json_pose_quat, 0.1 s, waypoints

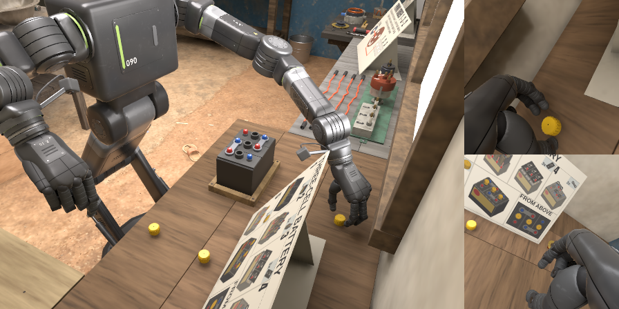R 325 -394 237, 0 0 -100, 100 0 0, 20, tips 15 22 124, 15 72 126, 6 44 74, -10 41 66, -21 39 59. L 671 60 38, 0 0 -100, -93 38 0, 40, tips 15 -20 124, 24 -74 125, 6 -74 125, -10 -41 66, -21 -39 60. Base. Camera 780 -587 671, -46 65 -61, 81 58 2
{"right": {"position": [0.325, -0.394, 0.237], "rotation": [0.000, 0.708, 0.706, 0.001], "gripper": 0.020, "thumb": [0.015, 0.022, 0.124], "index": [0.015, 0.072, 0.126], "middle": [0.006, 0.044, 0.074], "ring": [-0.010, 0.041, 0.066], "little": [-0.021, 0.039, 0.059]}, "left": {"position": [0.671, 0.060, 0.038], "rotation": [0.002, 0.557, -0.830, 0.000], "gripper": 0.040, "thumb": [0.015, -0.020, 0.124], "index": [0.024, -0.074, 0.125], "middle": [0.006, -0.074, 0.125], "ring": [-0.010, -0.041, 0.066], "little": [-0.021, -0.039, 0.060]}, "base": [0.000, 0.000, 0.000]}

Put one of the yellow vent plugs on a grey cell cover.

{"right": {"position": [0.324, -0.395, 0.237], "rotation": [0.001, 0.705, 0.710, 0.002], "index": [0.015, 0.071, 0.126], "ring": [-0.010, 0.041, 0.065]}, "left": {"position": [0.671, 0.060, 0.028], "rotation": [-0.003, 0.560, -0.828, -0.001], "thumb": [0.015, -0.019, 0.125], "index": [0.024, -0.074, 0.126], "middle": [0.006, -0.074, 0.126], "little": [-0.021, -0.040, 0.059]}}
